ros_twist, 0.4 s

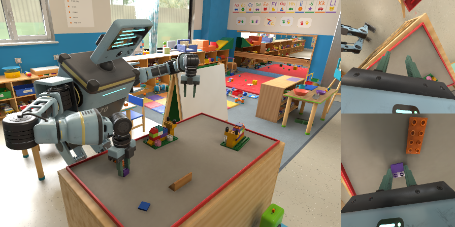R 456 -269 25, 0 0 -100, -3 100 0, 30. L 421 372 165, 0 0 -100, 93 38 0, 42. Base. Camera 1005 -842 598, -47 80 -38, 86 51 2

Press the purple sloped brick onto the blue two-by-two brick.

right_twist: {linear: {x: -0.009, y: 0.133, z: 0.132}, angular: {x: 0.00, y: -0.01, z: -0.77}}
right_gripper: {position: 0.000}
left_twist: {linear: {x: 0.000, y: 0.000, z: 0.000}, angular: {x: 0.00, y: 0.00, z: 0.00}}
left_gripper: {position: 0.042}
cmd_vel: {linear: {x: 0.000, y: 0.000}, angular: {z: 0.000}}
